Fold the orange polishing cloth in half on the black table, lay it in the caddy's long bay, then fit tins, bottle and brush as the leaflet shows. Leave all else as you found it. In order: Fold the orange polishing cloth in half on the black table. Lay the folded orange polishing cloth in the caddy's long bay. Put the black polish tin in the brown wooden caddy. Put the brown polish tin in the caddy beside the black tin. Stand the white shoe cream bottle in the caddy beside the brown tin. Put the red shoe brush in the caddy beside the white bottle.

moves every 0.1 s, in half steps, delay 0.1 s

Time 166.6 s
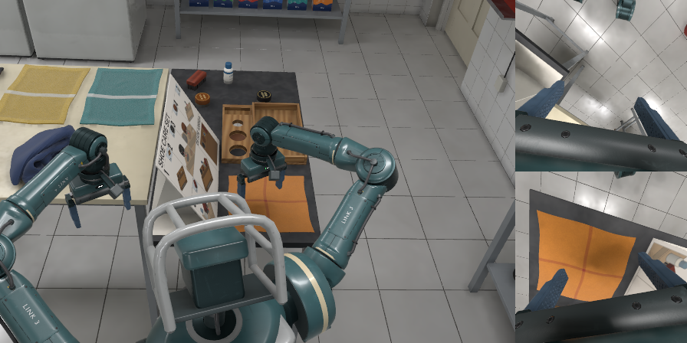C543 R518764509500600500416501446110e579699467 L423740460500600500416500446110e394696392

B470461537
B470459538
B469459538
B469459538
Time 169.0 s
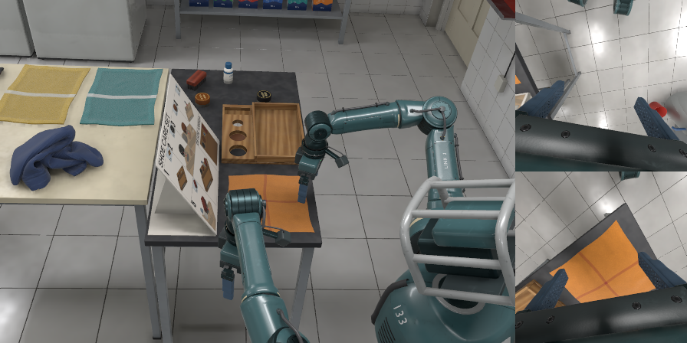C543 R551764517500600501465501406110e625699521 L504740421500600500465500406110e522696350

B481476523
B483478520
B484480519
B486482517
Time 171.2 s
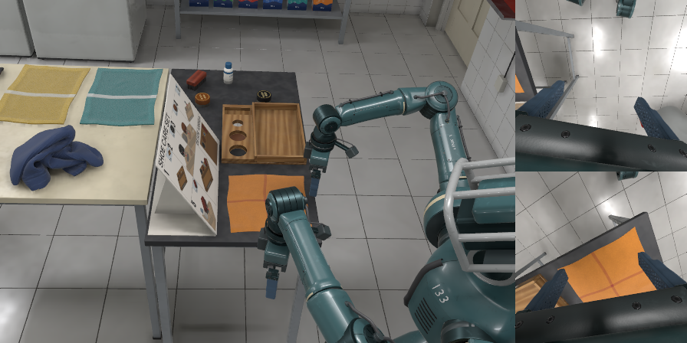C543 R557764526500600501477501403110e630699538 L522740424500600500477500403110e548696356

B501481501
B501479501
B501477501
B501475501
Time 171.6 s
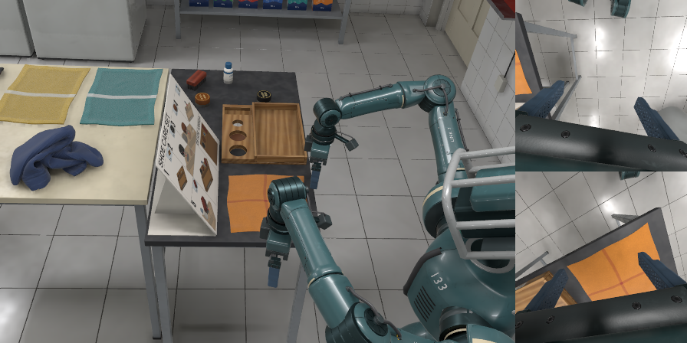C543 R558764534500600501477501403110e631699547 L523740433500600500477500403110e550696364

B501473501
B501470502
B501468502
B502467502
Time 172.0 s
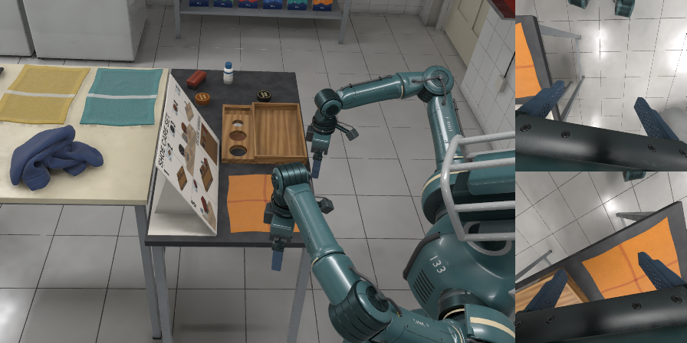C543 R560764546500600501478501402110e633699559 L526740445500600500478500403110e553696376

B502466502
B502464502
B502463502
B502462502
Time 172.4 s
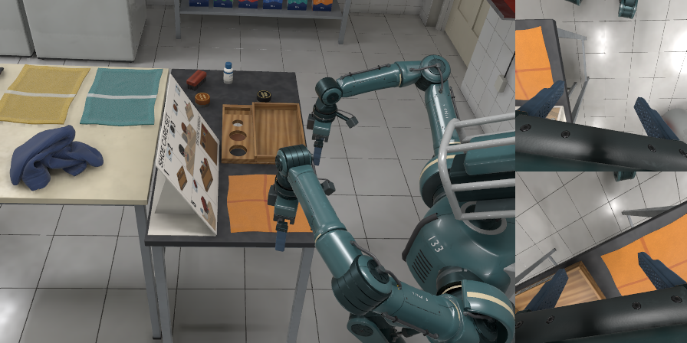C543 R562764561500600501478501402110e635699574 L528740459500600500478500402110e556696391

B502461502
B502460502
B502460502
B501460502
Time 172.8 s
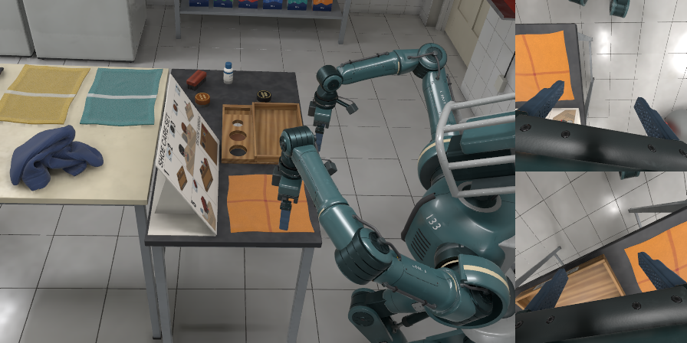C543 R564764577500600501479501402110e637699591 L531740475500600500479500402110e559696407

B501460502
B502460502
B502460502
B502461502
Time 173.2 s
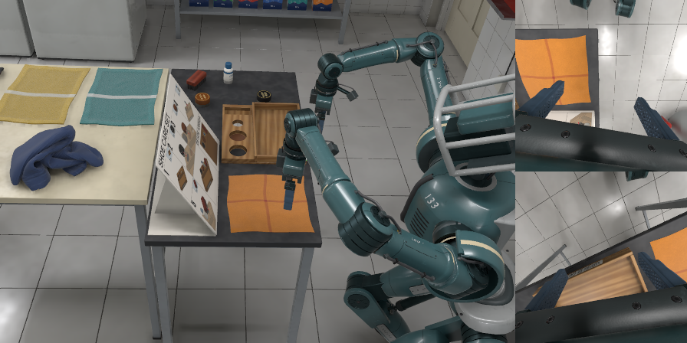C543 R566764594500600501480501402110e639699608 L534740492500600500479500402110e563696424

B502461502
B502462502
B502463502
B502464502
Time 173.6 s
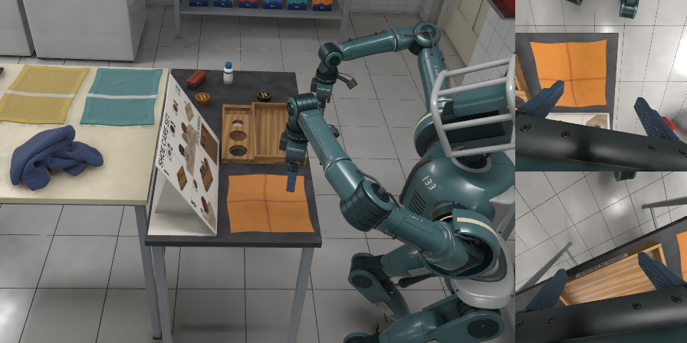C543 R568764610500600501480501402110e641699624 L537740507500600500480500402110e566696439

B502465502
B501467502
B501470502
B501471502
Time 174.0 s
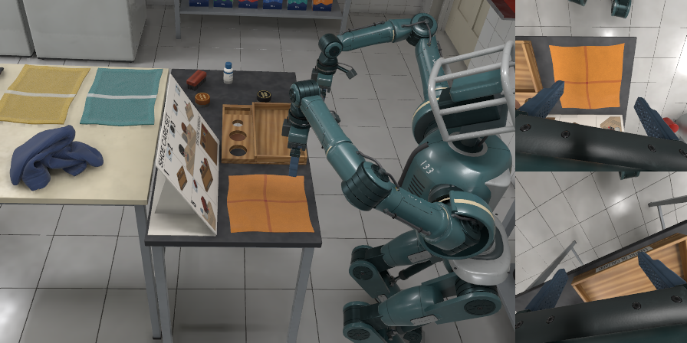C543 R570764623500600501481501402110e643699638 L539740521500600500481500402110e568696453

B502473502
B502475501
B501477501
B500479501
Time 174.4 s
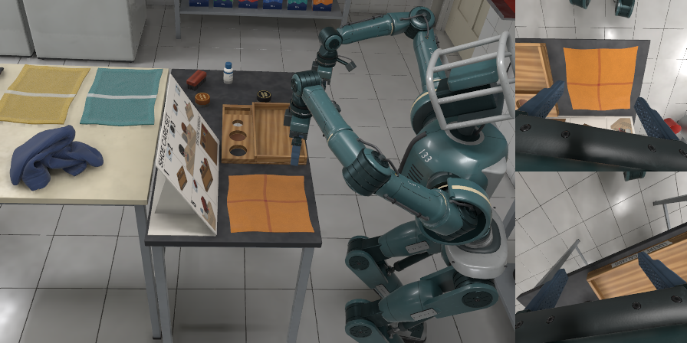C543 R571764634500600501481501402110e644699649 L540740531500600500481500402110e570696463

B501482501
B501485501
B501487501
B500489501
